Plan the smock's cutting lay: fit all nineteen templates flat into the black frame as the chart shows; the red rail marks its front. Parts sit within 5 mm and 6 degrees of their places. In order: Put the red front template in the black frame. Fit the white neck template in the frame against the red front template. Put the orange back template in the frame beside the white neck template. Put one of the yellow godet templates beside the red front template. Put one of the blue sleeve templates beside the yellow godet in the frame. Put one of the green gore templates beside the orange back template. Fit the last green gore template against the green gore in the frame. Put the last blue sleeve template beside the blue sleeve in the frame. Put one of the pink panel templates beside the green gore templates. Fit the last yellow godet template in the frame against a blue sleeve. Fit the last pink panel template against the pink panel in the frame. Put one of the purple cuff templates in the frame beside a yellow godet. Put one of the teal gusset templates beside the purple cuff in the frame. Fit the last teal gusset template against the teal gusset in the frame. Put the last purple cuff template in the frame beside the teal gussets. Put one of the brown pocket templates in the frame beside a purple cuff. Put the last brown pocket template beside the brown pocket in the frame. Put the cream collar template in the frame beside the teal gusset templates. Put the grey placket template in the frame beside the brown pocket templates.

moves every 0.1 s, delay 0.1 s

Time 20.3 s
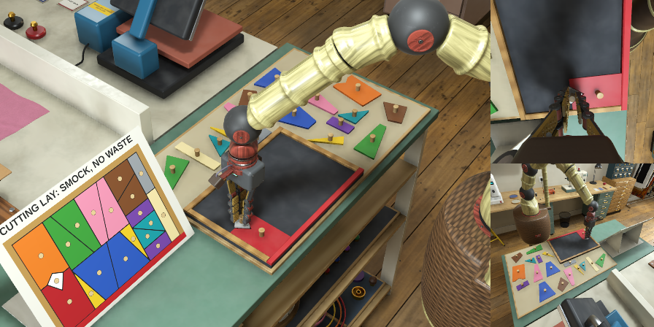C544 R492822545498600500573501431013e575687537

R503500499
R502500499
hold
R501499500
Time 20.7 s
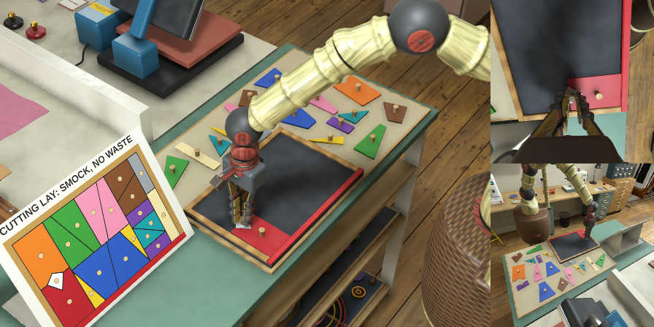C544 R493823544498600500573501431013e575687536

hold
hold
R501499500500500500512
hold
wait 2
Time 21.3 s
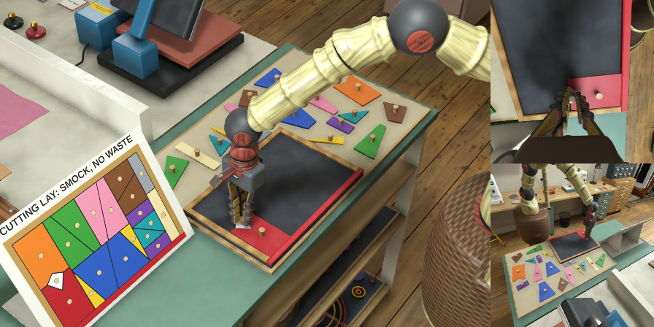C544 R492823544499600500573501431014e575688536

hold
hold
R503491501
R504479504
